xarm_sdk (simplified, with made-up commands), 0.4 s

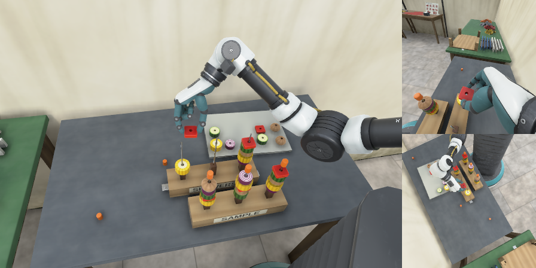R 565 -141 260, -28 43 -86, 84 54 -1, 19, tips 15 22 125, 15 68 126, 6 44 67, -10 42 60, -21 40 54. Base. Camera 327 265 791, 29 -58 -76, -87 -48 4
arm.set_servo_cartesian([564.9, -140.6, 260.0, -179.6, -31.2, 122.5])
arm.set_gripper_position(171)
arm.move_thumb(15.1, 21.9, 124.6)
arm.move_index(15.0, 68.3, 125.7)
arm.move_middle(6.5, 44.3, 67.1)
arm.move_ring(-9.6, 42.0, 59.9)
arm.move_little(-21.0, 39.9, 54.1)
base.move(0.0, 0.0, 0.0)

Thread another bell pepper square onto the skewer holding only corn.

arm.set_servo_cartesian([574.7, -107.1, 262.0, -180.1, -31.1, 129.9])
arm.set_gripper_position(39)
arm.move_thumb(15.3, 27.3, 123.7)
arm.move_index(15.4, 62.6, 124.7)
arm.move_middle(6.4, 44.3, 67.3)
arm.move_ring(-9.7, 42.0, 59.1)
arm.move_little(-20.6, 39.9, 54.1)
